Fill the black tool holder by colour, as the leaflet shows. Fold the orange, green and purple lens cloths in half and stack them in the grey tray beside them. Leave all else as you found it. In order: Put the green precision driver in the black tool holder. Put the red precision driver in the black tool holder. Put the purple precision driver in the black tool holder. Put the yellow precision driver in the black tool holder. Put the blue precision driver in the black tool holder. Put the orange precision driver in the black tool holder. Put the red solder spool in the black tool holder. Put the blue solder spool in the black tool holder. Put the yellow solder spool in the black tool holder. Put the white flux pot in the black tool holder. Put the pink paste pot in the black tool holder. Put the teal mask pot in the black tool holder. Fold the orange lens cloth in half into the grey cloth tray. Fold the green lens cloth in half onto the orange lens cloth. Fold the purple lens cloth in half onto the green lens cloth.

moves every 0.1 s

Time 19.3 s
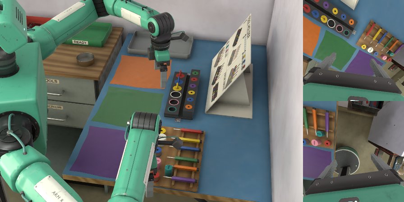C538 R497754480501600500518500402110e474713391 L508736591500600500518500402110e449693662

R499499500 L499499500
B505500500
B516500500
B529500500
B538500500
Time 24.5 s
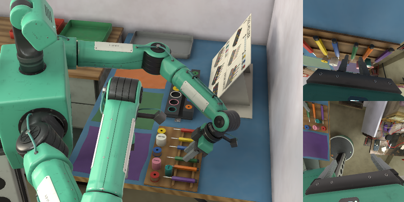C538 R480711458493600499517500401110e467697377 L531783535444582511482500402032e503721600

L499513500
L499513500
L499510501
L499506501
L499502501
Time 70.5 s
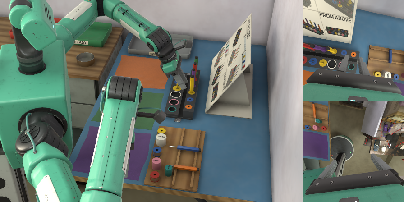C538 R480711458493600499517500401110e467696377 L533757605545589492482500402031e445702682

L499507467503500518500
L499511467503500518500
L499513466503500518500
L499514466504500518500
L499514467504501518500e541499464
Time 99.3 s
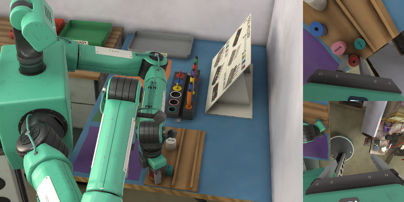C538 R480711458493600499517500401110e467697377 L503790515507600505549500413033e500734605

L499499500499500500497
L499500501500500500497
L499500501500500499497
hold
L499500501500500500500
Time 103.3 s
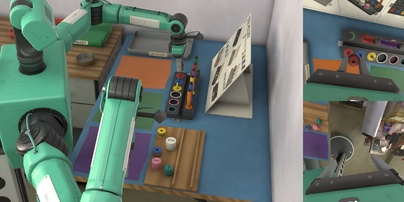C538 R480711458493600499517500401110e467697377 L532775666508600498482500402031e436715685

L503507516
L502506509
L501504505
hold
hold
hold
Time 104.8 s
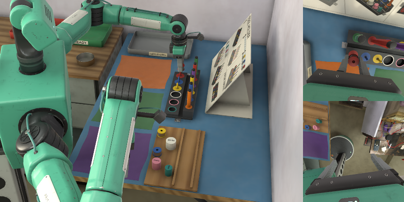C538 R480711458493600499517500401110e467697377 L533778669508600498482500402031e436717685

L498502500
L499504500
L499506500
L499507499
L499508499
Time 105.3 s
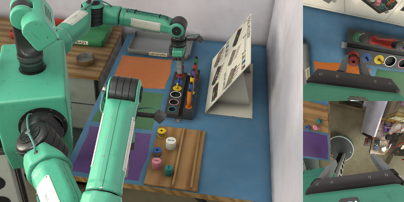C538 R480711458493600499517500401110e467697377 L532781669508600498482500402031e436718685

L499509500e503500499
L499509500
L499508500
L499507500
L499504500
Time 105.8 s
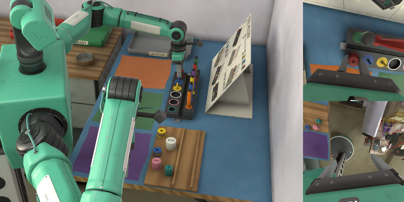C538 R480711458493600499517500401110e467697377 L532786669508600498482500402031e437718685

hold
hold
hold
L499499499500500500508
hold
hold
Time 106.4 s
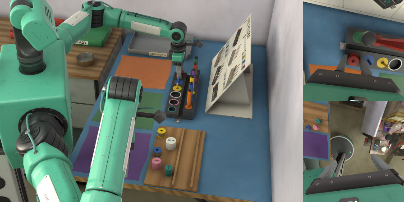C538 R480711458493600499517500401110e467697377 L532786669508600498482500402039e437718685

hold
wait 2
L499494500
L499489500
L498480499
L497475496
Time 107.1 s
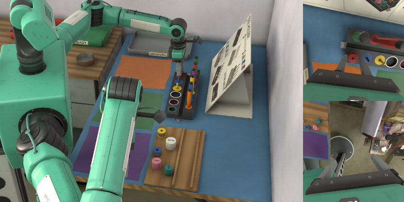C538 R480711458493600499517500401110e467697377 L532781669508600498482500402039e436717685

L496475487
L494480477
L492487465
L490493455e506498498
L489497450e509498497
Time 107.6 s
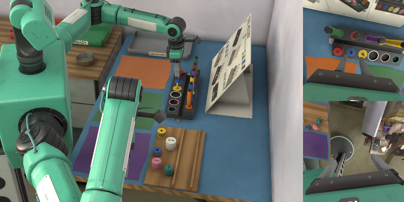C538 R480711458493600499517500401110e467697377 L528773652508600499482500402039e436715685

L489498448500500500503e512498496
L489499448
L490498448499500500500
L489499448
L489499448
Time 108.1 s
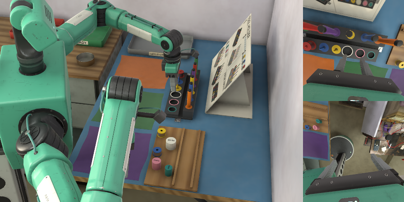C538 R480711458493600499517500401110e467697377 L523773624508600499482500402042e444716683

L489498448
L489498448e527501486
L488499449e528501484
L488499449e529501483
L487499449
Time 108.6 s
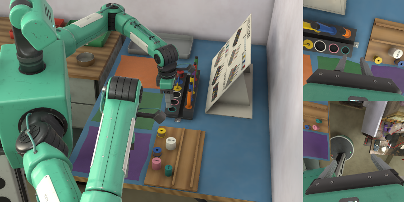C538 R480711458493600499517500401110e466696377 L518773597509600498482500402042e458716675

L487499449
L487499448
L486499449
L486499449e534502467
L486499449e533502465
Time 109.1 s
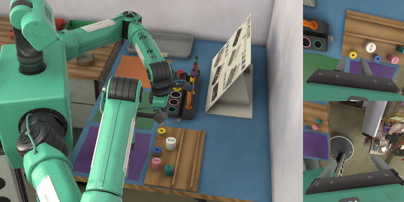C538 R480711458493600499517500401110e467697377 L511773569509600499482500402042e476718660

L487500450e531504464
L487501453e529503461
L489506460
L491511469
L494516480
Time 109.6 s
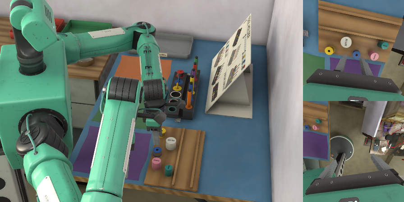C538 R480711458493600499517500401110e467697377 L506776548509600499482500402042e490721642

L496519488
L497517495
L498511498
L499504499
hold
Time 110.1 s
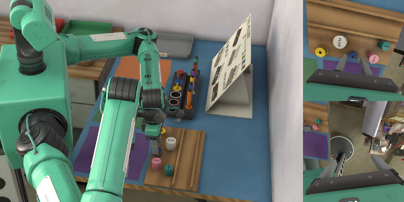C538 R480711458493600499517500401110e467697377 L505783545509600498482500402042e491726638

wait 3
L499500501
L499500502
hold
hold
L499499501
hold
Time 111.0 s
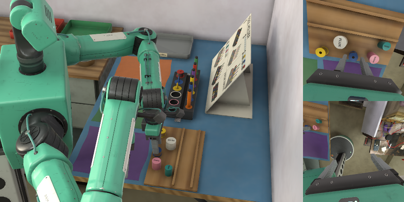C538 R480711458493600499517500401110e467697377 L505783546509600498482500402042e491726638

hold
L499501501
L499504501
L499508501
L499510501
L499512501
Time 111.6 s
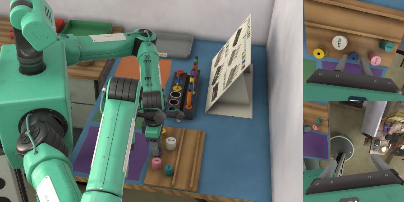C538 R480711458493600499517500401110e467697377 L505786546509600498482500402042e490728639

L499512501
L499509501
L499505501
hold
hold
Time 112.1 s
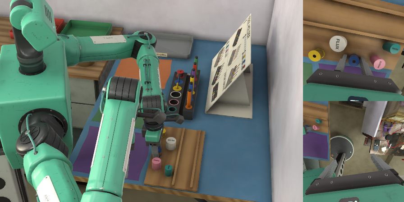C538 R480711458493600499517500401110e467697377 L505790546509600498482500402042e490730639

L499500500500500500497
hold
L499500500500500500497
hold
L499500501499500500497
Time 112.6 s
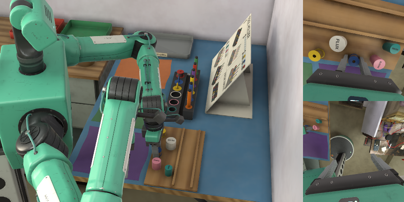C538 R480711458493600499517500401110e467697377 L505790546508600499482500402036e490730638

hold
L499500501500500500497
hold
L499500500500500500497
hold
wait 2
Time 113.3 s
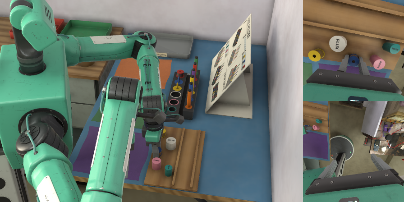C538 R480711458493600499517500401110e467697377 L505790546508600499482500402031e490730638

L499495501
L499488501
L499479503
L500473506e500483506
L503474516e495482514
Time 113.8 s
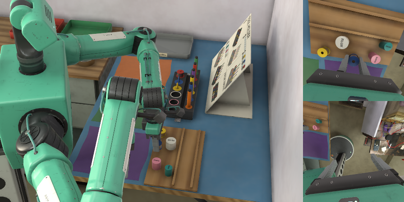C538 R480711458493600499517500401110e467697377 L506781547508600498482500402031e490726640

L506479527e488485524
L508487538e480491533
L510492545e475493536
L511495548e472492537
L511495549
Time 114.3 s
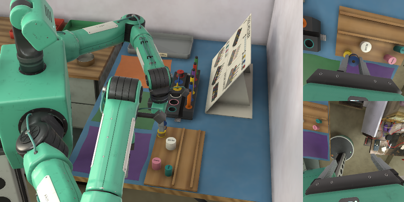C538 R480711458493600499517500401110e467697377 L511776569508600498482500402031e479720656

L511495549
L511495549
L512495549
L511496549
L510496550
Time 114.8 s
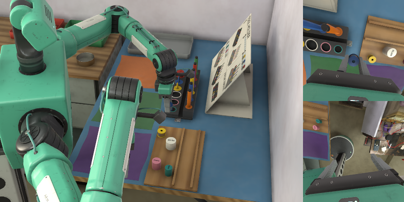C538 R480711458493600499517500401110e467697377 L517774595508600498482499402031e462718672

L510497550e471493520
L510498549
L510498549
L510499549
L509500550
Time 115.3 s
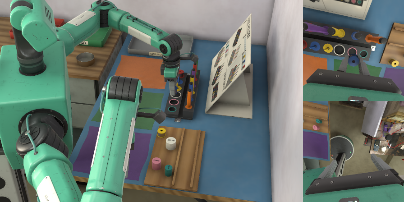C538 R480711458493600499517500401110e467697377 L523773622508600498482499402031e448716681

L509500549
L510499549e484495507
L510499548
L509499547501500499500
L507502540
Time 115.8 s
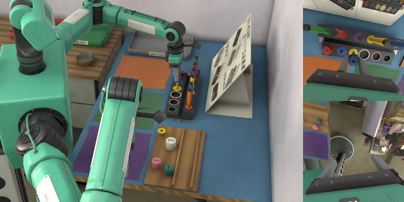C538 R480711458493600499517500401110e467697377 L528774647508600498482500402031e439715685

L506503533
L504506523
L502508515
L501507508
L500504505
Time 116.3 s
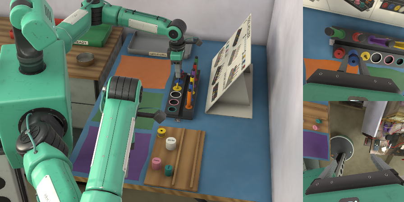C538 R480711458493600499517500401110e467697377 L530777657508600498482500402031e437716685

hold
hold
L499499499
hold
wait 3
L499499498
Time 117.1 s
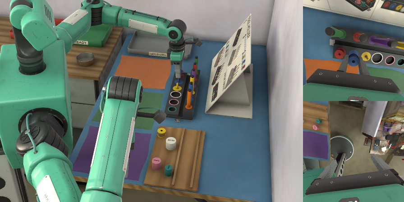C538 R480711458493600499517500401110e467697377 L530778657508600499482500402031e436716685

hold
hold
L500498500
hold
L499499500
L499500500
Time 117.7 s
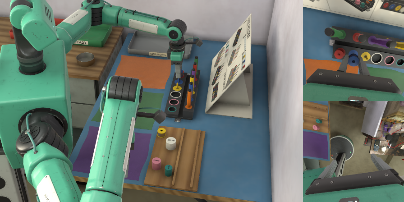C538 R480711458493600499517500401110e467697377 L530778657509600499482500402031e437716685

L499502500
L499503500
L499505499
L499506499
L499508500
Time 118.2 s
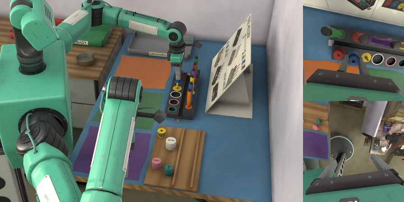C538 R480711458493600499517500401110e467697377 L530780657509600499482500402031e437717685

L499509500
L499509499
L499509499
L499507500
L499505500
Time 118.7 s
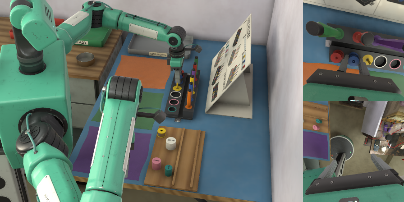C538 R480711458493600499517500401110e467697377 L530785657508600499482500402031e437719685

L499502500
hold
L500499500
hold
hold
L499499500500500500507
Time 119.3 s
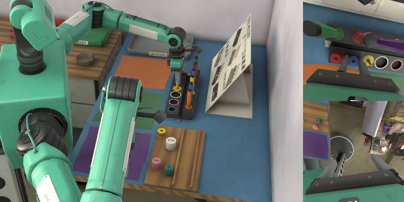C538 R480711458493600499517500401110e467697377 L530786657508600499482500402032e437719685

hold
hold
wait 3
L499494499
L499489499
L498481499e499492501
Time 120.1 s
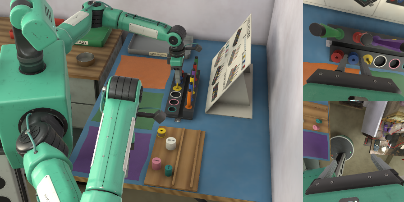C538 R480711458493600499517500401110e467697377 L530783657508600499482500402038e437718685

L497476497e499491501
L496475489e502490500
L494480480e504494499
L493487468
L491493459500500500503
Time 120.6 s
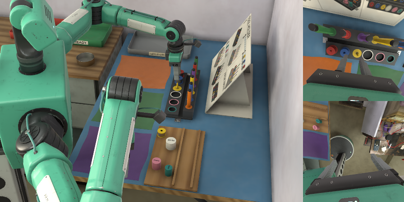C538 R480711458493600499517500401110e467697377 L528774646509600499482500402038e437715685

L490496453
L489498451
L489499450e519501492
L489499450e521499491
L489498451
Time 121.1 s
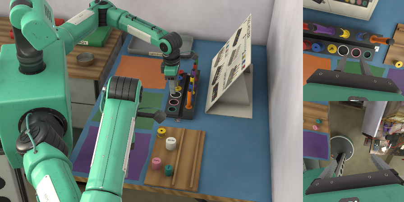C538 R480711458493600499517500401110e467696377 L522773620509600499482501402041e446715682

L489498451499500500503
L489499450
L488499451
L487499452e529502481
L485499452e530500479
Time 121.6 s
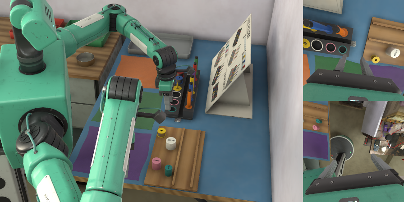C538 R480711458493600499517500401110e467696377 L517773594509600499482500402044e460717674

L484499453
L485501456
L487506463
L489512472
L493517483
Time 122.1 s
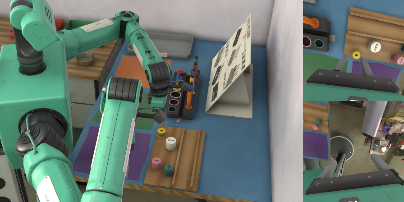C538 R480711458493600499517500401110e467697377 L510776574509600499482500402044e473719663

L496519490
L498516495
L499510498
L499504500
hold
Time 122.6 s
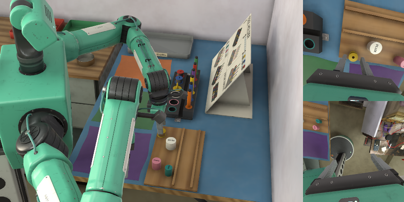C538 R480711458493600499517500401110e467697377 L510783572509600498482500402044e475724661

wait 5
L499500501
hold
hold
L499499501
L499500501
L499502501
L499505500
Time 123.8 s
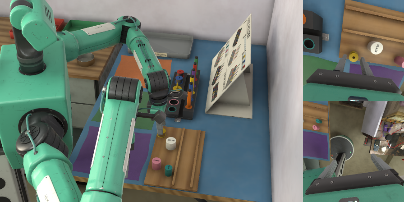C538 R480711458493600499517500401110e467697377 L510784572509600498482500402044e474724661

L500509500
L499512500e501503498
L499512500
L499510500
L499507500
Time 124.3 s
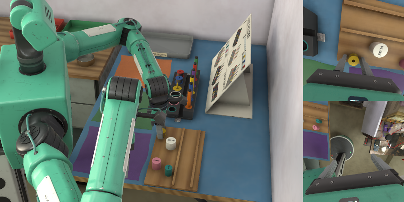C538 R480711458493600499517500401110e467697377 L510790572509600498482500402044e474726660

L499504501
hold
hold
L499500501500500500497
hold
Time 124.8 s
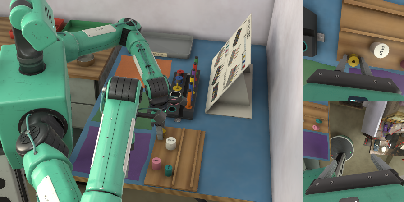C538 R480711458493600499517500401110e467697377 L510790572509600498482500402041e474727660

L499500500500500500497
hold
L499500500500500500497
hold
L499500501500500500497
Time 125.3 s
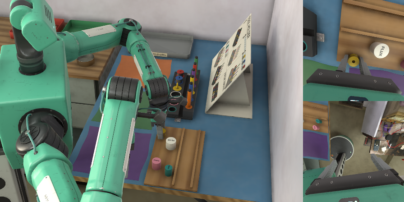C538 R480711458493600499517500401110e467697377 L510790572509600499482500402032e475727660

hold
L499500501499500500497
hold
L499500500500500500497
hold
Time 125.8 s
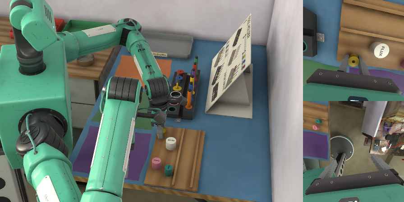C538 R480711458493600499517500401110e467697377 L510790572508600499482500402030e474727660

hold
hold
L499495501
L499488501
L500478503
L501472507
